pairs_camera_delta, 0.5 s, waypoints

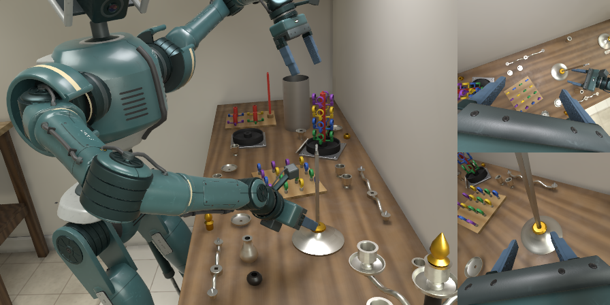R 161 154 979, 60 35 72, 69 24 -68, 66. L 196 -224 1087, 42 90 13, -59 39 -71, 110. Base. Camera 1439, -10 -91 -41

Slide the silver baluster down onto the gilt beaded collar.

R: position x=-127 y=+4 z=-27 rotation rx=+0.1 ry=-0.1 rz=+0.1 | L: position x=+0 y=+0 z=+0 | base forward=+0 left=+0 turn_left=+0.0
